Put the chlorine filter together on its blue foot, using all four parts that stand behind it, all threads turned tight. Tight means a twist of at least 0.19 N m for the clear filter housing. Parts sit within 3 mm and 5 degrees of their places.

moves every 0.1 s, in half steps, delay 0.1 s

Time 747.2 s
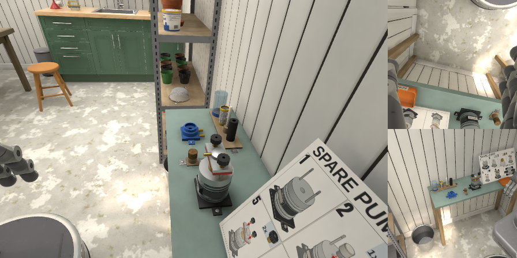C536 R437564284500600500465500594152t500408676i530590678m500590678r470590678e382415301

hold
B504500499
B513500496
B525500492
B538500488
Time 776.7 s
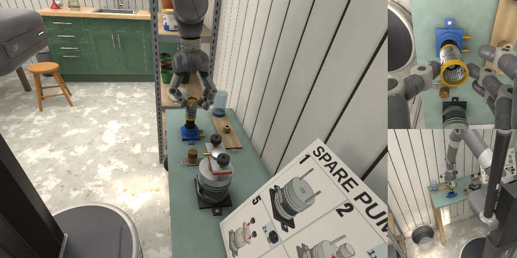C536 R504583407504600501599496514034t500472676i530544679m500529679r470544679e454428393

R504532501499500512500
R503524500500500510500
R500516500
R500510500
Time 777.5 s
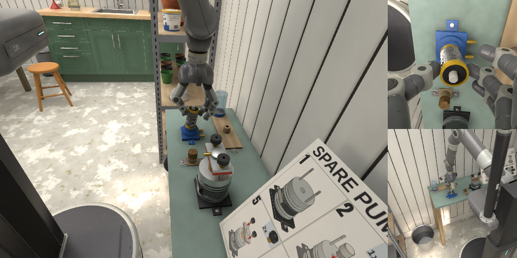C536 R505590408497600500599503514034t500472676i530544679m500529679r470544679e460435393

R496506499502502491500
R488506499501500486500
R487508497502500484500
R488508499501500486500
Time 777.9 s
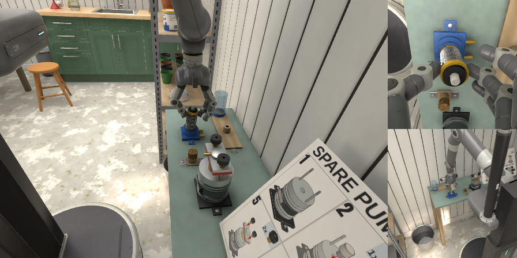C536 R504592407505600501599495513034t500472676i530544679m500529679r470544679e459434394

R494506498500500490500
hold
hold
R500502500
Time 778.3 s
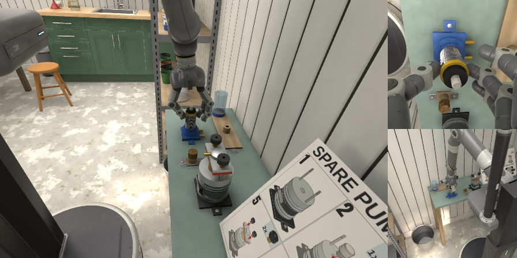C536 R503593407511599501599489513034t500472676i530544679m500529679r470544679e458433395

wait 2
Rt500499500m500496499
R500500500500502500500t500499500m500499500
Ri500501500m500501500r500501500
Rt500499500i500503500m500502500r500503500
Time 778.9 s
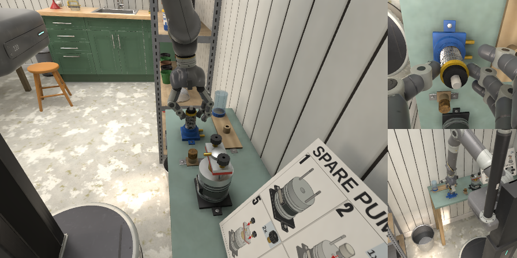C536 R503593407511599501599489512037t500470676i530544679m500530679r470544679e458434395

Rt500498500i500504500m500503500r500504500
Rt500496500i500505500m500504500r500505500
Rt500482500i500511500m500516499r500511500
Rt500476500i500517500m500521499r500517500
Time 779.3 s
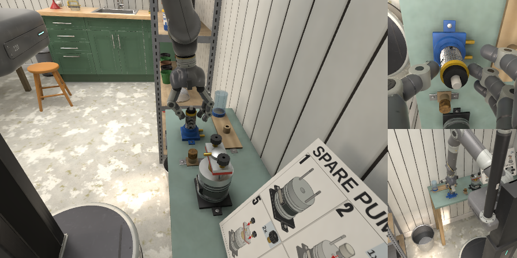C536 R503593407511599501599489512048t500465676i530550679m500536680r470550679e458434396

Ri500512500r500512500
Ri500504499m500509499r500504499
R500490500500488500500i500497499r500497499
R500474500497472500500t500498500i500495500r500495500
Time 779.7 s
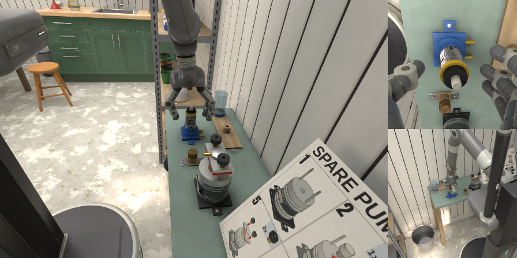C536 R503593407511599501598489513084t500446676i530560678m500553679r470560678e458434396

R501452498497458500500i500494500r500494500
R502430501498448503500i500495500r500495500
R518436519496440505500i500496500r500496500
R540462543496436505500
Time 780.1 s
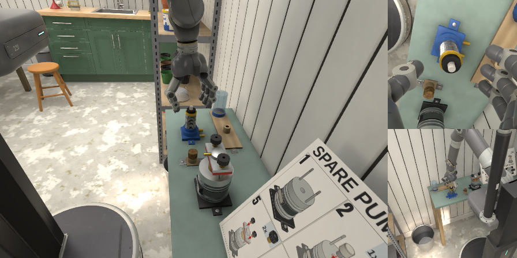C536 R504580409509600503585491552085t500445676i530554678m500553678r470554678e454425388

R558486565496430505500
R569498578496428505500
R573504582499430504500
R573510582502432501500
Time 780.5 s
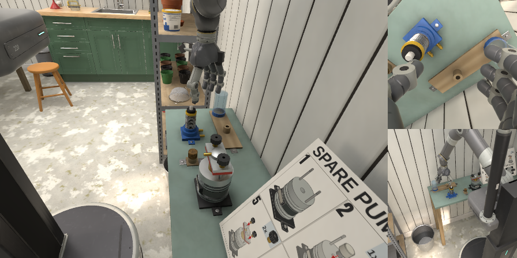C536 R516578423504600504551495586085t500445676i530553678m500553678r470553678e460430387

R570512579502434501500
R565512576502440501500
R554512562503446500500
R537508541504454498500
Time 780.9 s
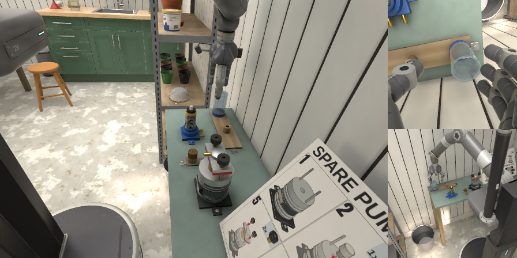C536 R531581440499600505505495600085t500445676i530553678m500553678r470553678e471447389

R519502522504470498500
R507500508
hold
hold
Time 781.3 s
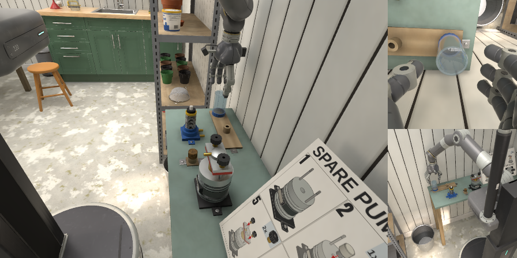C536 R535581445499600506486494599085t500445676i530553678m500553678r470553678e474454390

R501502498
R501510498
R500522500
R500538500
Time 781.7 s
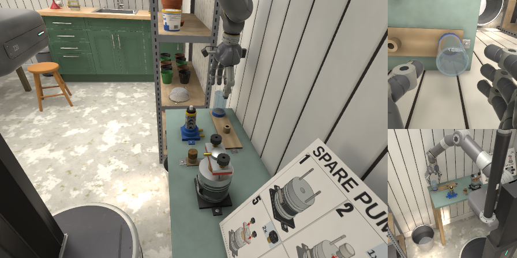C536 R535584445499600507487493599085t500445676i530553678m500553678r470553678e475456390

R500546500
R500542500
R501528498
hold
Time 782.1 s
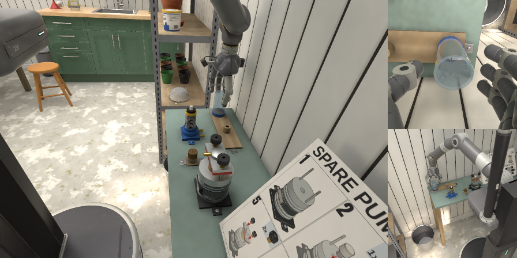C536 R535593445499600506487494599085t500445676i530553678m500553678r470553678e476462391

R500502500
hold
hold
Rt500504500i500496500m500496500r500496500
Rt500512500i500488500m500488500r500488500
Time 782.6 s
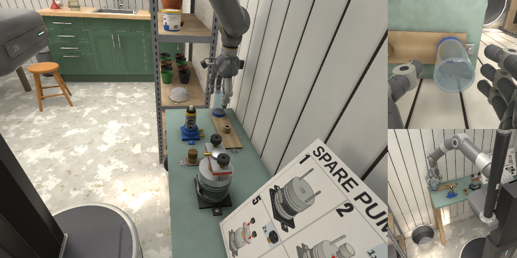C536 R535593445499600507487493599085t500445676i530553678m500553678r470553678e476462391

Ri500488500r500488500
Rt500512500i500488500m500488500r500488500
Rt500512500i500488500m500488500r500488500
Rt500512500i500489500m500489500r500489500
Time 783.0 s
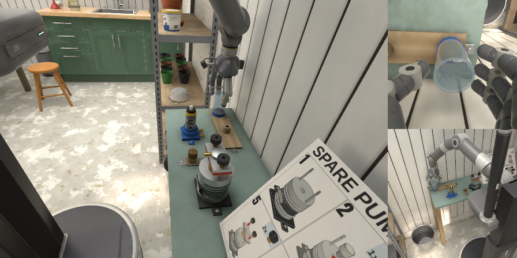C536 R535593445499600507487493599060t500457676i530540678m500540678r470540678e476462391

Rt500507499i500497499m500497499r500497499
Rt500514496i500495498m500493498r500495498
Rt500524492i500491497m500486496r500491497
Rt500524491i500490497m500483495r500490497
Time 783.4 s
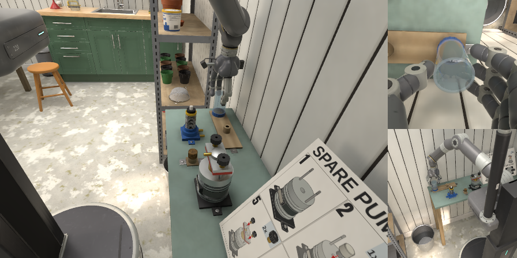C536 R535593445499600507487493599051t500465675i530532677m500539678r470532677e476462391

Rt500526491i500488497m500475494r500488497
Rt500522493i500490498m500471493
Rt500520494m500471494r500493499
R500498500t500518495i500493499m500473494r500495500
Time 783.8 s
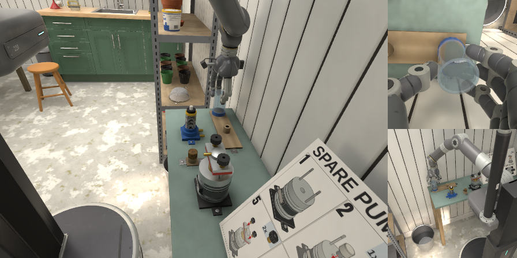C536 R535593445499600507487493599050t500469674i530526676m500541678r470525675e476462391

R500488500498498499500t500518495i500495499m500475495r500497500
R500472500498496499500t500517496i500497500m500481497r500498500
R500448500500484500500t500515496i500498500m500483497r500499500
R500428500500470500500t500514497i500498500m500482497r500501500
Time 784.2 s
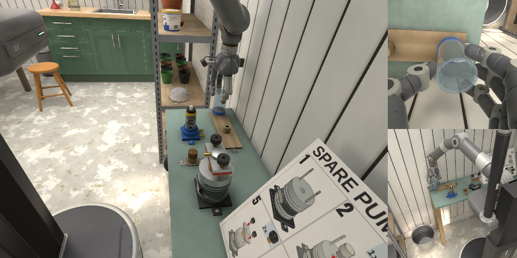C536 R535589445499600506483494598050t500467675i530526677m500541679r470525676e475458390

R500412497497462500500t500512497i500498499m500483497
R495404496497456500500t500510498
R485408483497450500500t500509498i500499500
R471418465497446500500m500481496r500501500
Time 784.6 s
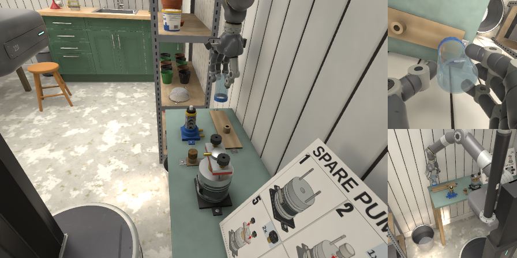C536 R535572444499600505458495591051t500467675i530526677m500541679r470526676e473449387

R454442445499444502500m500480496
R441470429499442502500t500509498m500482497e475434448
R435490424498442503500i500500499m500484497
R435496424498442503500t500508498i500501500m500485497
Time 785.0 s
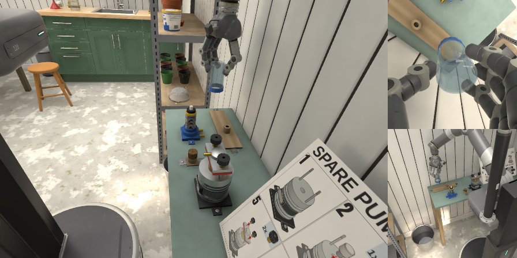C536 R526559433498600503424496565051t500466676i530526677m500540679r470526676e467434376

R436500423498444503500
R436502423500446503500m500482496
R441508432500450503500t500509498
R453514443499454504500
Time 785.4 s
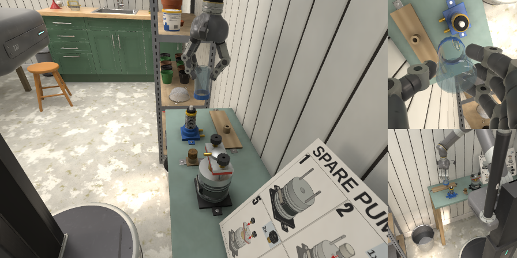C536 R510559414496600501402496522051t500466676i530527677m500540679r470527676e461422361

R470520467499460504500
R488522486500468503500m500484497
R498516496500484500500
R500506500500496500500
